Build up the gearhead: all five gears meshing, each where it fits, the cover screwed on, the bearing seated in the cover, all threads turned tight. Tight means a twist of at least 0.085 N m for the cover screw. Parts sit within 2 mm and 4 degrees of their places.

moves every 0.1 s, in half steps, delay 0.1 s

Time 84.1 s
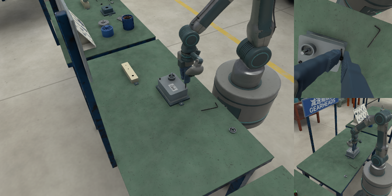C546 R536696467502600498543497410008e604569481

R503510500
R502512501
R503522502
R503534502
R503540500
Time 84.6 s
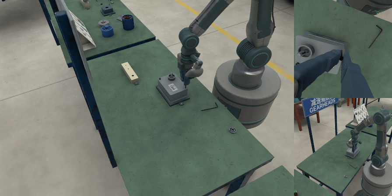C546 R536700467502600498543497410008e602569481

R503536500500500500510
R503522500500500500509
hold
hold
R506498502
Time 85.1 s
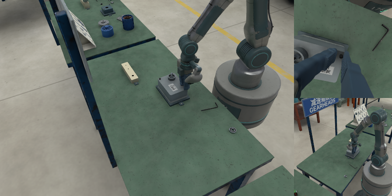C546 R536707467502600498543497410017e595570479

R516498505502500504500
R527496507505500504500
R524496505
R510496503502500501500
hold
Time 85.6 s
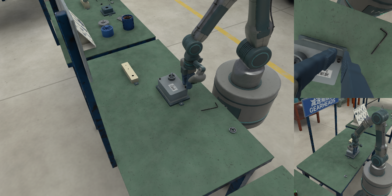C546 R540707468500600500543500410017e599570480

hold
R497498508
R490498513
R479498505
R467498498
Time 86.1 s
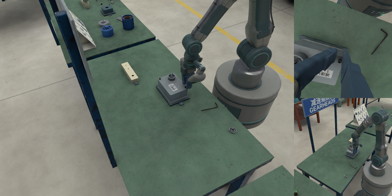C546 R539707468501600500543499410017e598570480

R456498492
R457498491
R474498488
R499498492
R532498507
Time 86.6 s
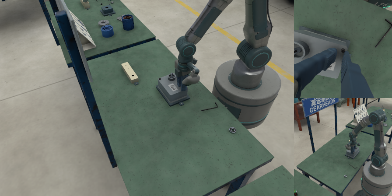C546 R532707465501600500543499410017e593571478

R553496522
R537496527
R506498522
R479500505
R465500497
